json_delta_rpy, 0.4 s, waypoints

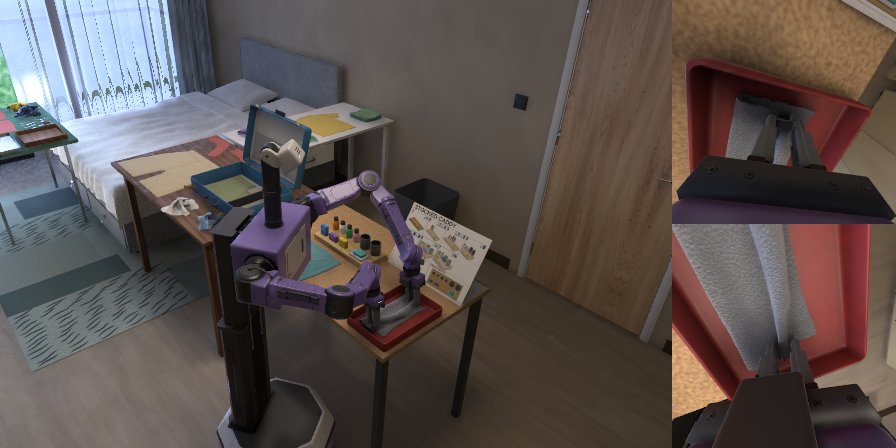R 415 62 863, 15 -9 -98, 77 -62 18, 21. L 537 236 863, 14 -10 -98, 88 -44 17, 24. Base. Camera 714 -1452 2207, -25 82 -51, 96 29 1

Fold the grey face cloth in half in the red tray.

{"right": {"position": {"x": 0.8, "y": -1.0, "z": 0.4}, "rotation": {"roll": 4.6, "pitch": 8.0, "yaw": 5.6}}, "left": {"position": {"x": 3.1, "y": -0.5, "z": -0.4}, "rotation": {"roll": 5.3, "pitch": 7.5, "yaw": -5.1}}}
